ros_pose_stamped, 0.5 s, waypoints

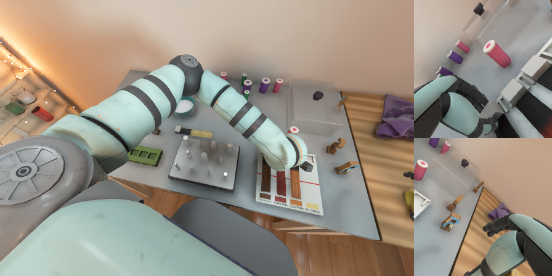R 391 -317 957, 0 0 -100, 100 0 0, 81, tips 13 -10 103, 18 89 104, 3 90 105. L 434 -11 838, 0 4 -100, -97 -24 -1, 17, tips 13 -24 104, 17 -53 105, 3 -54 105. Base. Head 28 52. Camera 127 33 1345, 43 29 -85, 47 -88 -7
right_pose: {position: {x: 0.3908, y: -0.3166, z: 0.9565}, orientation: {x: -0.707, y: -0.707, z: 0.000, w: 0.001}}
right_gripper: {position: 0.0806}
right_thumb: {thumb_x: 0.0126, thumb_y: -0.0103, thumb_z: 0.1033}
right_index: {index_x: 0.0178, index_y: 0.0890, index_z: 0.1043}
right_middle: {middle_x: 0.0034, middle_y: 0.0896, middle_z: 0.1053}
left_pose: {position: {x: 0.4342, y: -0.0106, z: 0.8380}, orientation: {x: -0.787, y: 0.617, z: 0.013, w: 0.018}}
left_gripper: {position: 0.0171}
left_thumb: {thumb_x: 0.0131, thumb_y: -0.0239, thumb_z: 0.1042}
left_index: {index_x: 0.0172, index_y: -0.0535, index_z: 0.1052}
left_middle: {middle_x: 0.0034, middle_y: -0.0537, middle_z: 0.1050}
base: {forward: 0.0000, left: 0.0000, turn_left: 0.000}
head: {pan: 0.490, tilt: 0.909}

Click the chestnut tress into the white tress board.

right_pose: {position: {x: 0.3907, y: -0.3163, z: 0.9563}, orientation: {x: -0.707, y: -0.707, z: 0.000, w: 0.001}}
left_pose: {position: {x: 0.4379, y: -0.0132, z: 0.8340}, orientation: {x: -0.785, y: 0.615, z: 0.056, w: 0.051}}
left_gripper: {position: 0.0026}
left_thumb: {thumb_x: 0.0140, thumb_y: -0.0369, thumb_z: 0.1004}
left_index: {index_x: 0.0169, index_y: -0.0439, index_z: 0.1023}
left_middle: {middle_x: 0.0036, middle_y: -0.0494, middle_z: 0.1034}
head: {pan: 0.484, tilt: 0.909}
